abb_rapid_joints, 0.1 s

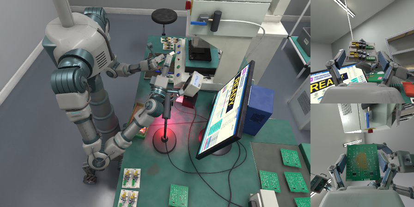R joints 8 26 -15 130 -60 32 35, 392 -56 1214, 29 84 46, -4 49 -87, 83. L joints 2 2 -21 120 -55 43 -109, 372 -27 1196, 20 -70 69, -84 -48 -24, 88. Torso joints 428. Base. Camera 344 -740 1759, -1 63 -78, 100 1 0
T_ROB_R: MoveAbsJ [8.4,26.3,-14.9,129.9,-59.8,32.0,35.1], vmax, fine, tool0;
T_ROB_R: g_MoveTo 83.3;
T_ROB_L: MoveAbsJ [2.0,2.0,-20.9,120.1,-54.5,42.7,-109.5], vmax, fine, tool0;
T_ROB_L: g_MoveTo 88.1;
Set_torso [427.7];
Set_base [0.0,0.0,0.0];

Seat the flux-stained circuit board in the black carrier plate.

T_ROB_R: MoveAbsJ [8.3,26.4,-14.9,130.1,-59.8,31.9,35.2], vmax, fine, tool0;
T_ROB_R: g_MoveTo 77.0;
T_ROB_L: MoveAbsJ [2.7,1.6,-21.7,119.8,-55.3,41.8,-109.2], vmax, fine, tool0;
